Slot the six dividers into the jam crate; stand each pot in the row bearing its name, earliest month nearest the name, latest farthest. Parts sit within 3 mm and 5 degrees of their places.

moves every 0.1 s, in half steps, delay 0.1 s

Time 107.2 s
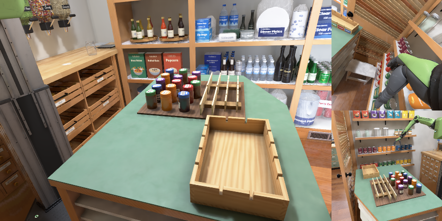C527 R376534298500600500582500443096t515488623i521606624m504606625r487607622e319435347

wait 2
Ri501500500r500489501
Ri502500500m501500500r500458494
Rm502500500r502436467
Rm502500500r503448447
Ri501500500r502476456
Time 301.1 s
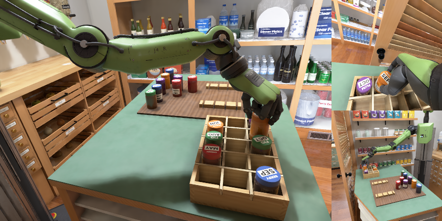C527 R558572366514598515572500431023t516520624i515573625m507545563r490543556e459520370

R500538500500494500500
R500522500500496498500
hold
hold
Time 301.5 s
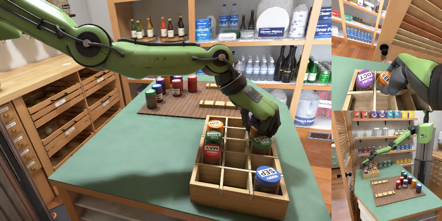C527 R558579366514598515575500434023t516521624i515573625m507545563r490543556e459519372

hold
Rt501513498i501487498
Rt500504499i500496499
Rt500499500i500501500
Rt500498500i500502500
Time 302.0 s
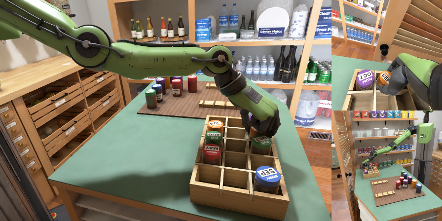C527 R558579366514598515575500434024t516520624i515574625m507545563r490543556e459520372

Rt500497500i500503500
Rt500496500i500504500
R500488502500502500500t500494500i501506500m500499505r500498504
R498474502500504500500i500504500m500499506r500499505
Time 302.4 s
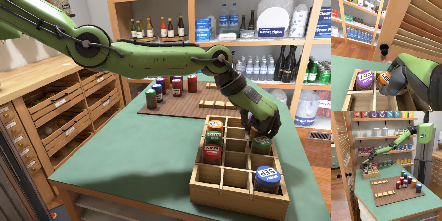C527 R558579366514598515575500434029t516517624i515577625m507545563r490543556e459520372

R496458502500506502500i500502500m500500506r500499505
R492448505500508502500m499500506r500499505
R482448520500506500500m499500505r500499505
R465460535t499500500m500499504r500499504
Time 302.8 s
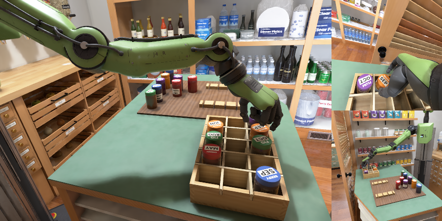C527 R558571366514598515572500431035t516513624i515581625m507544570r490542562e458521370

R449474553500498500500
R438484564500494502500
R429496575498486502500
R424502584498480502500
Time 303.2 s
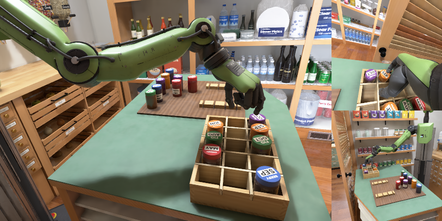C527 R548565376514598514572499431035t515513624i515581625m506543574r490541566e451529367

R418506588498474504500
R418508588498470504500
R418510588498466502500
R418512590498462502500
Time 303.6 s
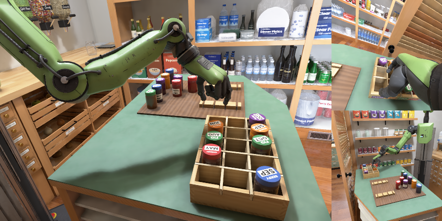C527 R531565392511598515583499444035t515513624i515581625m507543574r490541566e441538368

R420512590498460502500
R422510588498460502500
R424510586498458502500
R424508584498458502500
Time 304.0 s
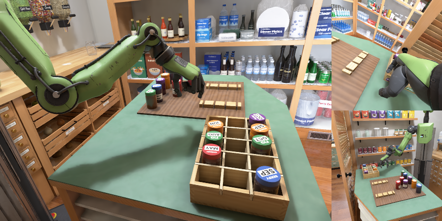C527 R515567410505599516595500469035t515513624i515581625m507543574r490541566e430547372

R425508579498458500500
R427508579500460500500
R429508577500460502500
R429508577498460502500
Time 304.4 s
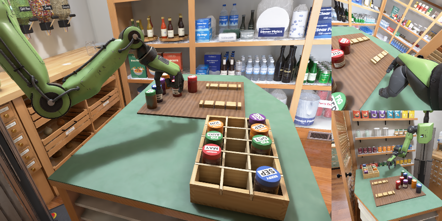C527 R499569426501599515600500499035t515513624i515581625m507543574r490541566e419553381

R431508575498460500500
R434506571500462500500
R447504555500470500500
R464502540500480500500
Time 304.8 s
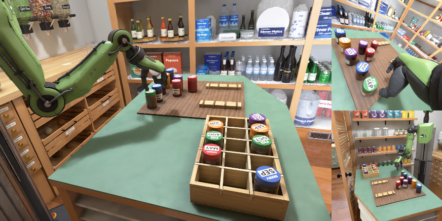C527 R485570440496599513596500527035t515513624i515581625m507543574r490541566e408556392

R480502522500490502500
R493502509500496502500
hold
hold
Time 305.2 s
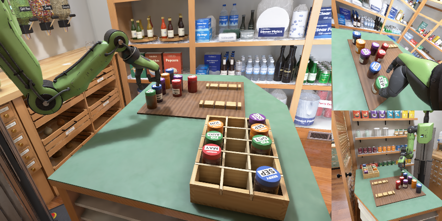C527 R480571446495599513593500536035t515513624i515581625m507543574r490541566e404556397

hold
hold
R498520500
R498538500
R498544500
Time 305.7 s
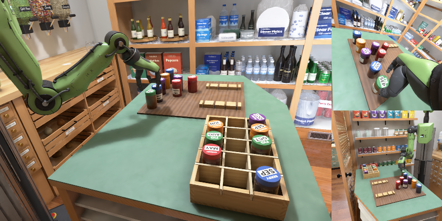C527 R480573446494599513593501536035t515513624i515581625m507543574r490541566e404556397

R500534502
R500522500
hold
hold
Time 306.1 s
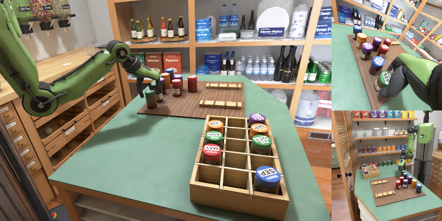C527 R480580446494599513593501536035t515513624i515581625m507543574r490541566e401557395

hold
Rt500505500i500495500
hold
Rt500505500i500495500
Rt500504500i500495500
Rt500504500i500495500
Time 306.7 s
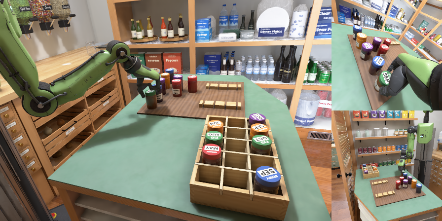C527 R480579446495599513593500536027t515518624i515576625m507543574r490541566e401557395

Ri500501500
Rt501500500i500499500
Rt501506499i501492499m500500499r500500499
Rt501512498i502484497m500500497r500500497
Rt501517496i502482496
R500494500m500500497r500500497
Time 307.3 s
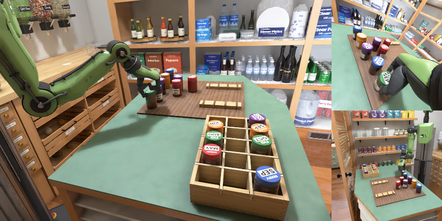C527 R480579446495599513593500536024t515520624i515574625m507543573r490541565e401557395

R500484500t501518496i502483496m500500497r500500497
R504466496502502498500m500500497
R509448489500506500500m500500497r500500497
R517436472500514500500m500500497r500501497
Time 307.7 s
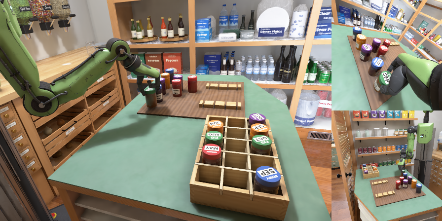C527 R480576446495599513594500535023t515521624i515573625m507543569r490541561e402556395

R530430455500522500500
R541438440500530500500m500500497r500501497
R548450431500536500500
R551466425500540500500
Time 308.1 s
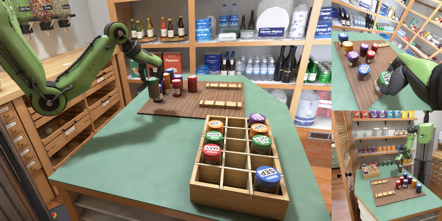C527 R486563437497599514598500521023t515521624i516573625m507543566r490542558e412555391

R551474423500542500500t502517497m500501498r500501499
R551482423498542500500
R551486423498540500500
R551490423498540500500
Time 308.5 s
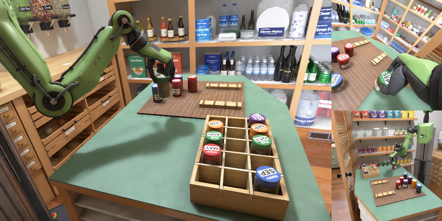C527 R497558422501599514600500492023t515521624i516573625m507544563r490543556e422551379

R551492423500540500500
R551496423500540500500
R551498423500540500500
R551496421500540500500
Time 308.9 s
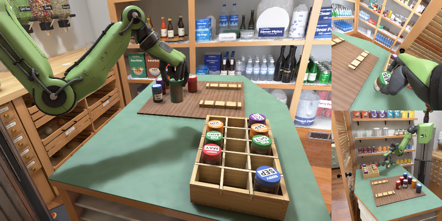C527 R507557406505599513593501464023t515521624i516573625m507544563r490543556e430546369

R553498419500540500500
R554498417500540500500
R556498414500540500500
R560498410500540498500
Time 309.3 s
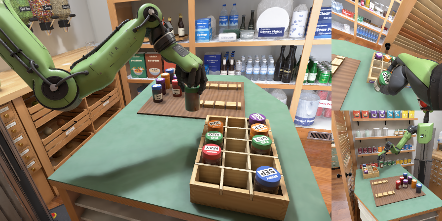C527 R519557390508599511578501438023t515521624i516573625m507544563r490543556e438539363

R563498404498540498500
R563496402498534500500
R561496404498530500500
R553498419500522498500
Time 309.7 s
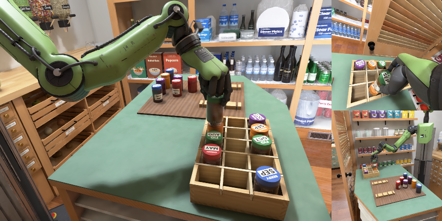C527 R532557370510599508558501419023t515521624i516573625m507544563r490543556e446531359

R538498438500514498500
R521498464
R506496483
Rt503517496m500501500
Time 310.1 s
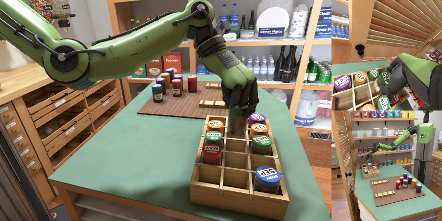C527 R541557357511599507548501413023t515521624i516573625m507544563r490543556e451525358

R498498500
hold
R498508500
R498524502500498500500
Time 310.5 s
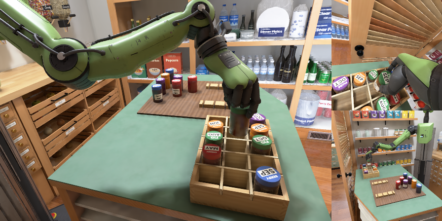C527 R541557357512599507549500413024t517521624i516573625m507545563r490543556e451524358

R498548502500496500500
R498568502500492498500
R498576502500490498500
R498570502500488500500
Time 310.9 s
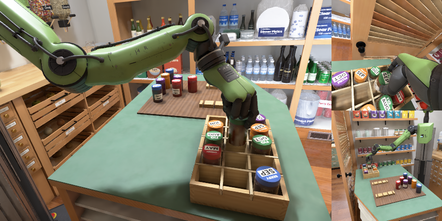C527 R541566357512599507551500414024t517521624i516573625m507545563r490543556e449527358

R500556502500490500500
R500538502500492498500
R498518500
R498506500
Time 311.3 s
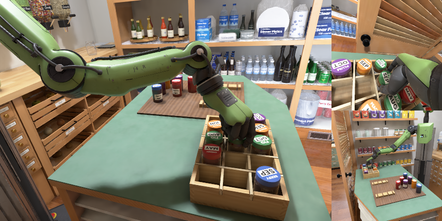C527 R541578357511599509558500418024t517521624i516573625m507545563r490543556e447530359

R500498500500500500500
hold
hold
Rt500509499i500491499
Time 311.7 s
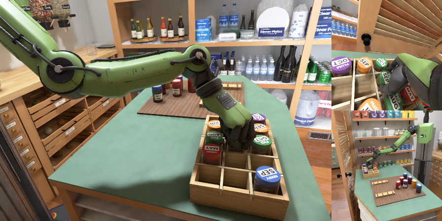C527 R540579357511599509558500419024t517521624i516573625m507545563r490543556e446530359

Rt499500500i500499500
Rt500498500i500501500
Rt500497500i500503500
Rt500497500i500504500
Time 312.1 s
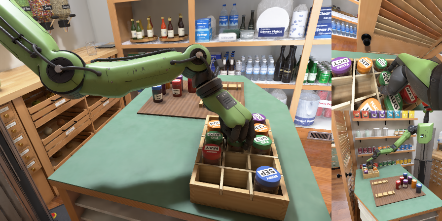C527 R540579357512599509558500419027t516518624i515575625m507545563r490543556e446530359

R500496500t500494500i500506500m500499503r500499502
R500484502500504500500t499495500i500504500m500499506r500499505
R500470502500506500500t499497500r500499505
R497458506500506500500m500500506r500499506
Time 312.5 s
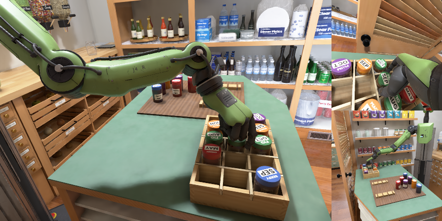C527 R541577357512599509557500418034t516513624i515580625m507544567r490542559e447530359

R494454517m500500505r500499505
R486460546500492500500m500499505r500499505
R479474574500478500500
R473488595500468502500
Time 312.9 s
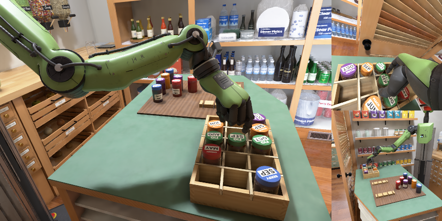C527 R539569363512599509559500419034t515513624i515580625m507544573r490540565e447530359

R472496603500462502500
R472502605500458500500
R474504603500458500500
R474504603500460500500
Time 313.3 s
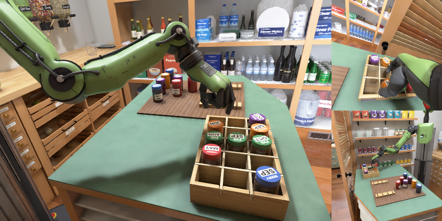C527 R533568384509599511579500438034t515513624i515580625m507543574r490540566e442536364

R474504603500460500500
R472504603500460500500
R472504605500460500500
R472504607500460500500
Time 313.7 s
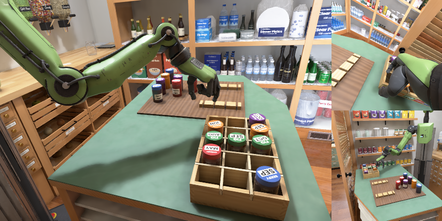C527 R527568404505599513593500463034t515513624i515580625m507543574r490540566e438541373

R472504609500458500500
R470504611500458500500
R469504613502460500500
R469504613502460500500
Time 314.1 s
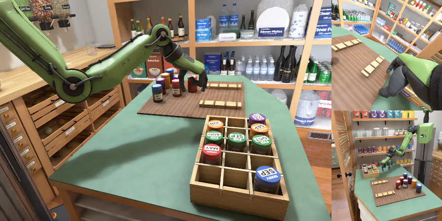C527 R521569427501599514600500493034t515513624i515580625m507543574r490540566e435545385

R469504615500460500500
R469502617500460500500
R467504616500462500500
R469504613500464500500
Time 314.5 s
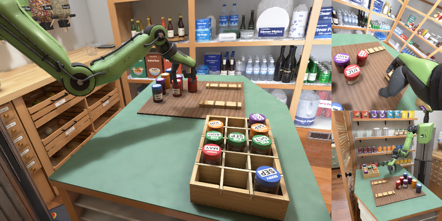C527 R515570450497599513598500521034t515513624i515580625m507543574r490540566e432545400

R468504607500466500500
R476500587502474500500
R482500560502482500500
R491500531
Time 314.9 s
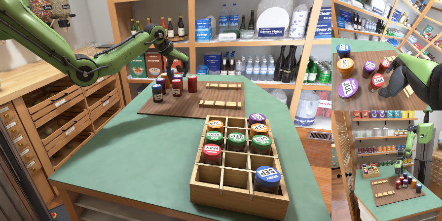C527 R510570470494599513591500542034t515513624i515580625m507543574r490540566e431542414

hold
R498500500500500500500
hold
R498504500
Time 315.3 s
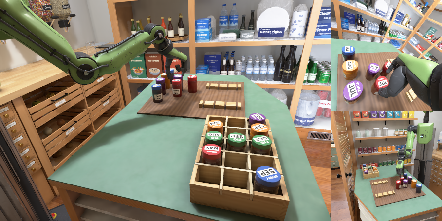C527 R509571472494599513590500544034t515513624i515580625m507543574r490540566e430541416

R498520500
R498536498
R498542498
R500536498
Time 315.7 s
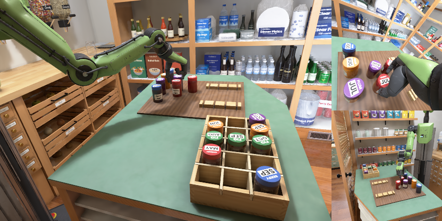C527 R508575472494599512590500544034t515513624i515580625m507543574r490540566e429542416

R500522500
R500508500
hold
hold
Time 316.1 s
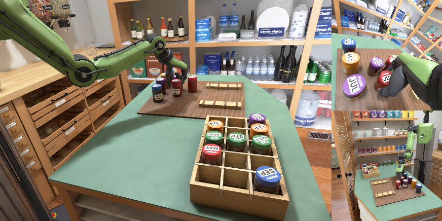C527 R508580472494599512590500544034t515513624i515580625m507543574r490540566e429542415

Rt500504500i500496500
Rt500505500i500495500
Ri500495500
Rt500504500i500495500
Rt500504500i500499500
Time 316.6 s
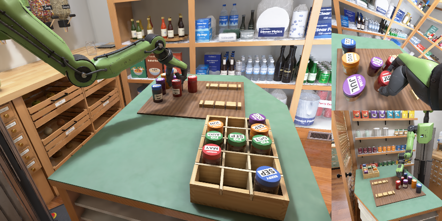C527 R508579472494599512590500544028t515517625i515576625m507543574r490540566e429542415

Rt500504500i500501500
Rt500504500i500501500
Rt499500500i500499500
Rt500506499i501492499r500500499
Rt500512497i501485497m500500497r500500497
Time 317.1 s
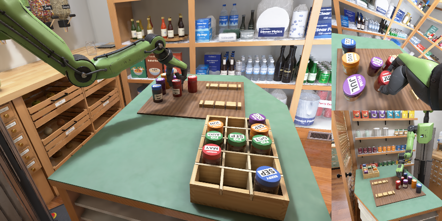C527 R508579472494599512590500544025t515520625i515577626m507543574r490540566e429542415

R500498500t501517496i502481496
R500490498i502483496m500500497r500500497
R500478498t501517496i502483496m500500497r500500497
R503458492500502500500m500500497
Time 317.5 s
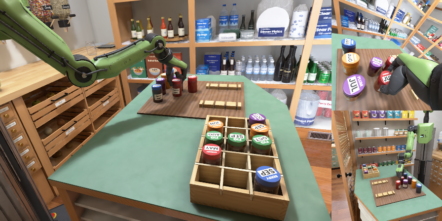C527 R508578472494599512590500544022t515522624i515574625m507543571r490540563e429542415

R506440481500506500500t502517496i502483497m500500497r500500497
R514432460500512500500m500500497r500501497
R518434440500520500500
R524442417500528500500m500500497r500501497
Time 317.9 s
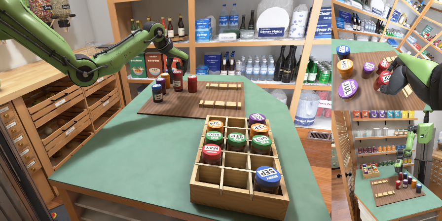C527 R510567466495599513592500539022t515522624i515574625m507543567r490541559e431542414

R529452403500532500500
R532466394498536500500
R534476392500540502500m500501498r500501499
R534486392500540502500
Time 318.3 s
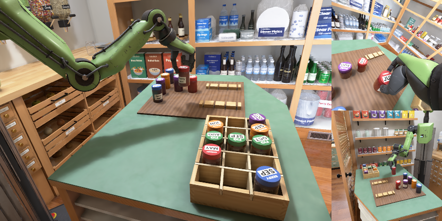C527 R516558446498599514599500515022t516522624i515574626m507543564r490542557e435542403

R534490394500540500500
R532494396500540500500
R530496395498540500500
R530498397498538500500
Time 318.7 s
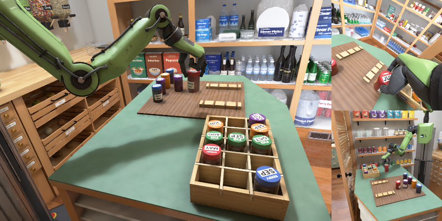C527 R523556425502599515599500486022t516522624i515574626m507544563r490543556e440541389

R532498396498540500500
R533498398500540500500
R531498399500540498500
R531498399500540498500
